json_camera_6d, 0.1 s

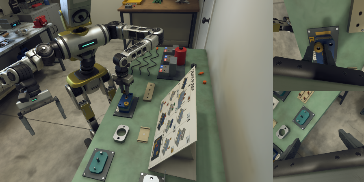R -340 126 649, 34 90 27, -80 43 -43, 110. L -68 3 985, 6 76 65, 84 31 -44, 25. Base. Camera 1558, -6 -76 -65
{"right": {"position": [-0.340, 0.126, 0.649], "rotation": [0.502, 0.072, -0.862, -0.796, 0.429, -0.427], "gripper": 0.110}, "left": {"position": [-0.068, 0.003, 0.985], "rotation": [0.532, -0.574, 0.622, 0.844, 0.305, -0.440], "gripper": 0.025}, "base": [0.000, 0.000, 0.000]}

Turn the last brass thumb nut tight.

{"right": {"position": [-0.340, 0.126, 0.649], "rotation": [0.502, 0.073, -0.862, -0.796, 0.429, -0.427], "gripper": 0.110}, "left": {"position": [-0.068, 0.003, 0.985], "rotation": [0.532, -0.574, 0.622, 0.844, 0.305, -0.440], "gripper": 0.040}, "base": [0.000, 0.000, 0.000]}
